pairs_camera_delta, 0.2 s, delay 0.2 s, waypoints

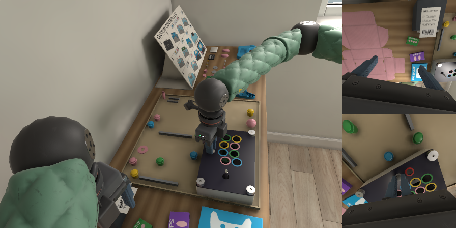R 128 108 743, 11 75 65, 53 -60 60, 11. L -111 203 408, 12 75 65, 52 -60 61, 110. Base. Camera 1447, -11 -75 -65

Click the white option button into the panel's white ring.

R: position x=-1 y=-3 z=-3 rotation rx=+0.0 ry=+0.2 rz=+0.3 grip=+9 | L: position x=+0 y=+0 z=+0 rotation rx=+0.0 ry=+0.0 rz=+0.1 | base forward=+0 left=+0 turn_left=+0.0
